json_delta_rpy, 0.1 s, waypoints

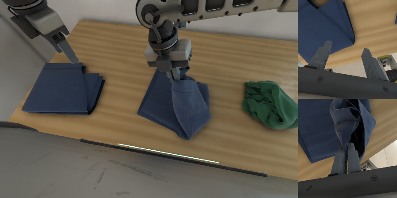R 359 -29 175, -8 -37 -93, -17 -91 38, 5. L 345 295 242, 0 0 -100, -49 -87 0, 60. Base. Head 10 62. Camera 103 11 502, 46 8 -88, 17 -99 0

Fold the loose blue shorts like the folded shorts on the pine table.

{"right": {"position": {"x": 3.1, "y": 15.6, "z": -11.1}, "rotation": {"roll": 4.2, "pitch": -1.3, "yaw": -0.7}, "grip": 0.05}, "left": {"position": {"x": -0.6, "y": -0.5, "z": -0.3}}, "base": {"forward": 0.7, "left": 0.0, "turn_left": 0.0}, "head": {"pan": 0.1, "tilt": -0.1}}
